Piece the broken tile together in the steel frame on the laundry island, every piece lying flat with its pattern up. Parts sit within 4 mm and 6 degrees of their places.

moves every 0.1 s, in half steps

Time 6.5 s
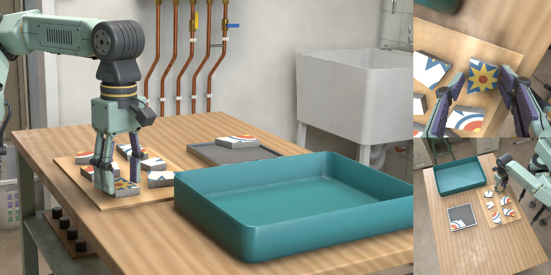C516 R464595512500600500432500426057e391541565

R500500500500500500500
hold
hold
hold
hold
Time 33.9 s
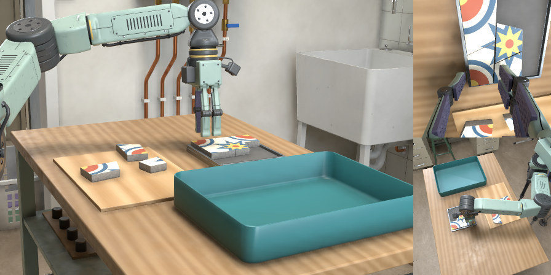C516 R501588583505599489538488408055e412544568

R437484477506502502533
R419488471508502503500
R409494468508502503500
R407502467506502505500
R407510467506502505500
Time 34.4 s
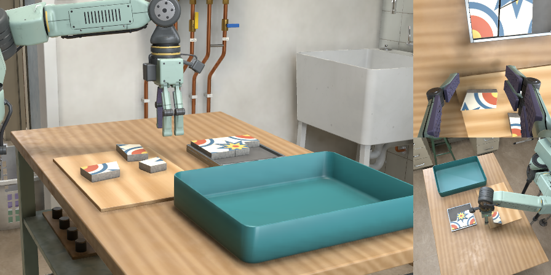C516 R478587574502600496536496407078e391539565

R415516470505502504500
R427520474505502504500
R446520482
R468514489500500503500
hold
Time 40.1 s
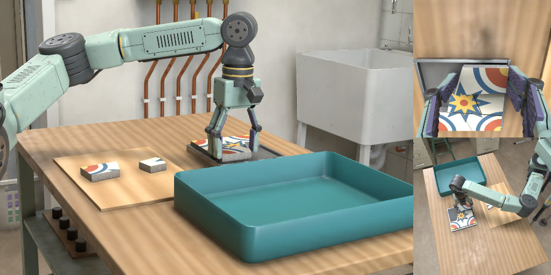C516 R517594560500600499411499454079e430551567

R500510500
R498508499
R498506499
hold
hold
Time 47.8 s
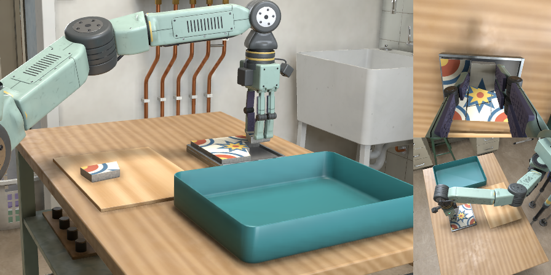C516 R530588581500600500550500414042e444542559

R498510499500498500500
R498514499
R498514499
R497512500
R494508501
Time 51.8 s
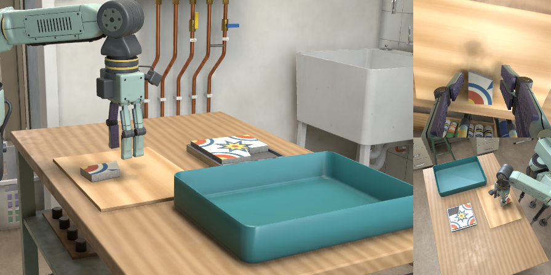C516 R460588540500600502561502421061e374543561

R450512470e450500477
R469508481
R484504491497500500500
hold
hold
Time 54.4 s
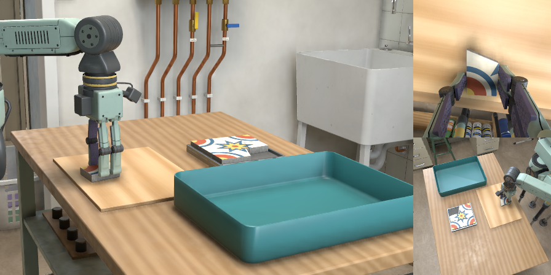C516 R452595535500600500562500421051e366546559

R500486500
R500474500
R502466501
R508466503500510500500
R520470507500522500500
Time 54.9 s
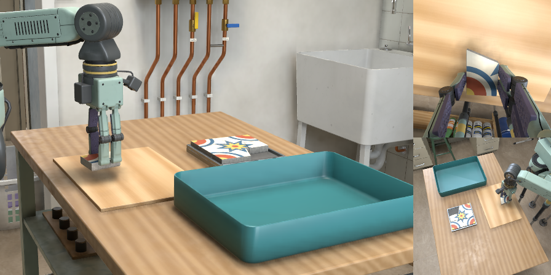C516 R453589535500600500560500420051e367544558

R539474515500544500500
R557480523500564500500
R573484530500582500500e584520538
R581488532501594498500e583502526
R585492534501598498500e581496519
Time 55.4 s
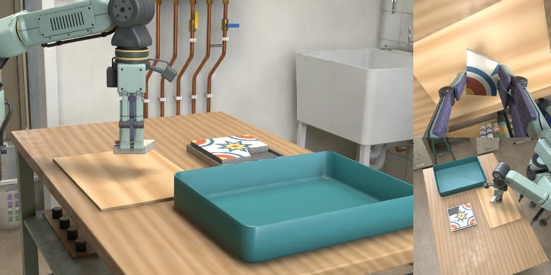C516 R468584542500600499501499400051e385546566

R585494534501596498500e576490512
R585496534501598498500e579504512
R586498535502600497500e575494504
R586500535502598497500e573500503
R586498535501600498500e582514504
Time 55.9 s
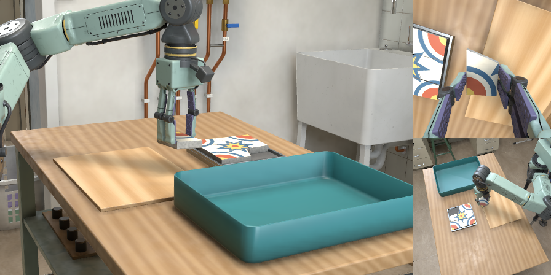C516 R491583551499600499422499437051e406546569

R587502534501600498500e578502496
R588502536501598498500e576496490
R586502535502598497500e576506490
R586506535502600497500e577514488
R585512534501598498500e573500480
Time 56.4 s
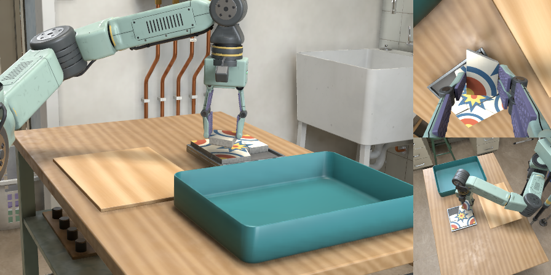C516 R514584560499600499403499523051e428548567

R585514534501596498500e574502476
R576516532502586497500e570510478
R567518528502578497500
R547514521502554497500
R530508513501534498500
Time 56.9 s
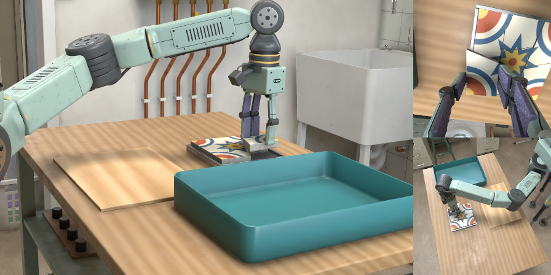C516 R532588568500600500443500582051e445550561

R514502508501516498500
R503500502
hold
hold
R502502501
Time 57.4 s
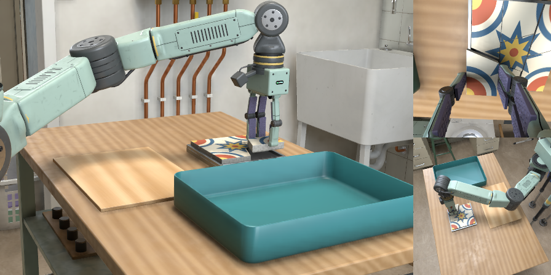C516 R534588569500600500449500586051e447551561

R502508501
R502512501
R500514500
R498510503
R495508504
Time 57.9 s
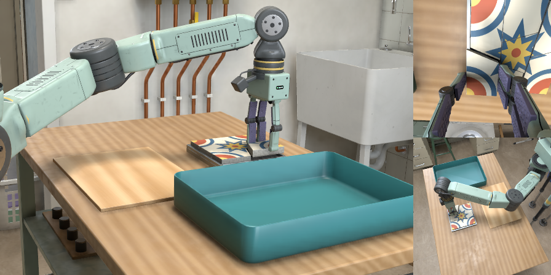C516 R534591569500600500449500586051e447552561

R496506502
R500504500
R501504498505500504500
R501506498511500506500
R502506497514500508500
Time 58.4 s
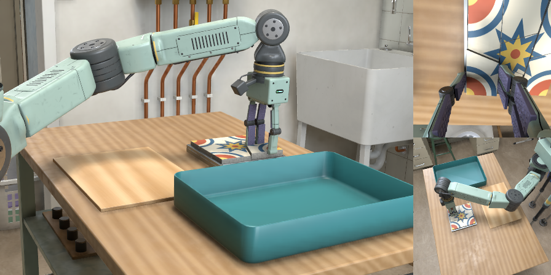C516 R534593569498600504449496586051e447552561

R501504498512500507500
R501500498
hold
hold
hold
R500500500500500500510
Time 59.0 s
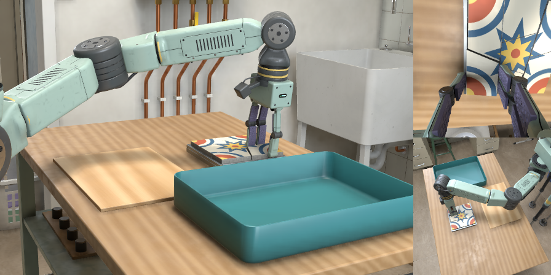C516 R534593569495599509449490585051e449551560

R500500500500500500509
hold
hold
R500494500
R500484500
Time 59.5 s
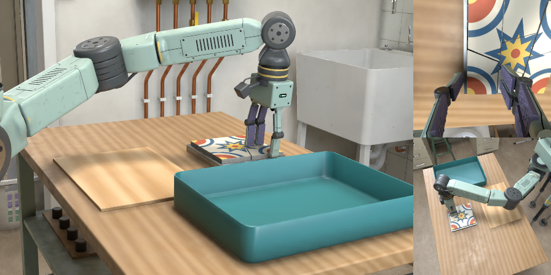C516 R534593569495599509449490585061e449551560

R498470499501498498500
R498456499505494494500
R495448496508486486540
R488446493513478477540
R482450491515472471540
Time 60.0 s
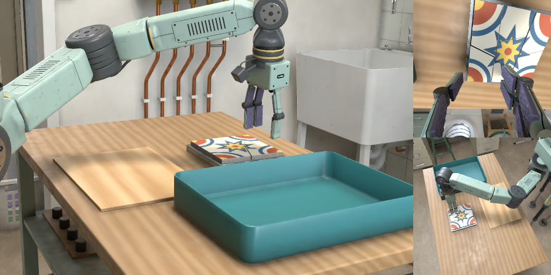C516 R533582568503599515440490580065e443545560

R480452487514470468540
R479456484513472467540
R478460486511474466539
R475464486508474466500
R475466483507474465500e443512519
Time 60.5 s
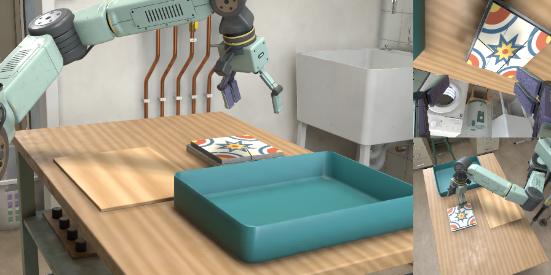C516 R527570564528591531420504560107e425539564

R473470482505474464500e450528523
R473474482503474462500e448524519
R470476480505476461500
R468480479503478460500
R473484482501482466500
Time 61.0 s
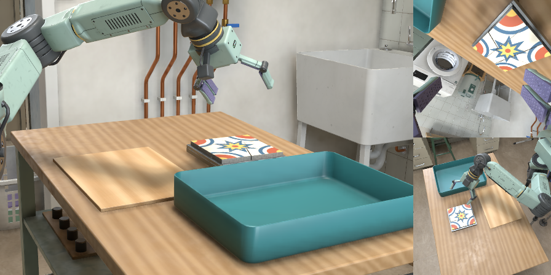C516 R519563559549575544415532542120e410544568

R483490490500488477500
R492496494498494489500
R497498498
R500500500500500500500
hold
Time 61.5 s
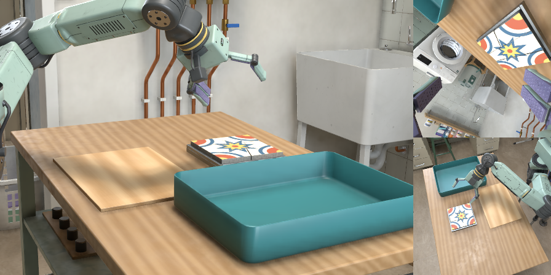C516 R517561557555569547417541537120e406545569

R500500500
hold
hold
hold
hold
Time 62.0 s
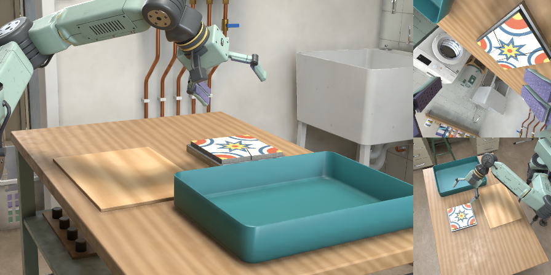C516 R517561557555569547417541537120e406545568

hold
hold
hold
hold
hold
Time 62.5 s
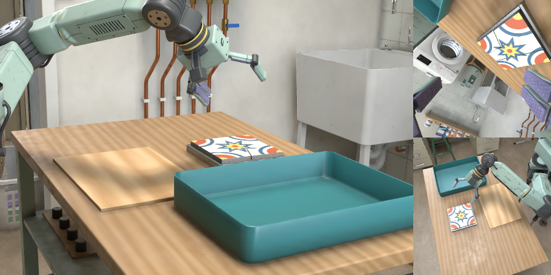C516 R517561557555569547417541537120e406545568

done
